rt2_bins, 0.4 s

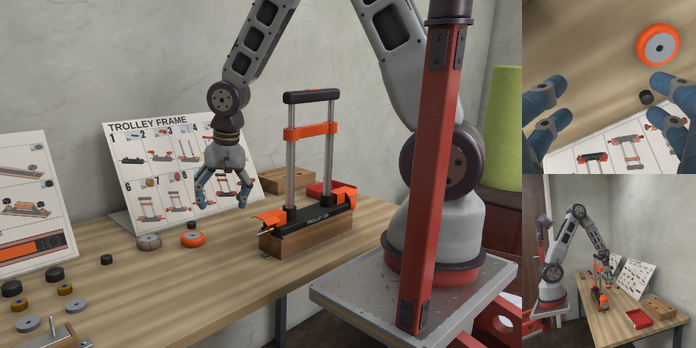R 750 142 98, 18 -2 -98, 49 87 7, 75, tips 18 -46 147, 18 45 147, -18 45 147, -18 -45 146. Base. Camera 14 660 426, 72 -63 -28, -66 -75 0

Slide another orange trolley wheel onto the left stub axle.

0 137 179 115 104 107 158 103 128 128 128 128 128 128 128 128 128 128 128 128 128 128 128
